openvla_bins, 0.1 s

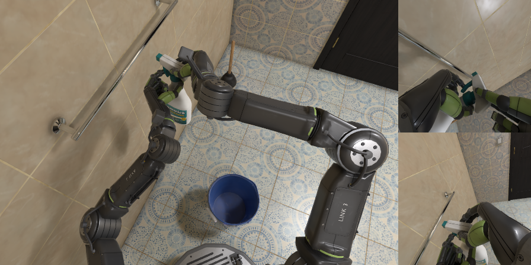R -58 -178 697, -70 -10 71, 51 -76 40, 18, tips 15 30 124, 23 63 125, 5 62 125, -10 43 56, -22 42 51. L -78 -160 738, 51 -76 40, 86 45 -25, 28, tips 15 -16 124, 15 -76 125, 6 -44 67, -10 -40 60, -21 -40 54. Camera 1668, -2 -47 -88

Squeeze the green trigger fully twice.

128 128 128 128 128 128 8 128 128 128 128 128 128 128 128 128 128 128 128 128 128 128 129 129 128 128 128 128 36 128 131 129 127 125 129 128 128 128 128 127 127 128 128 128
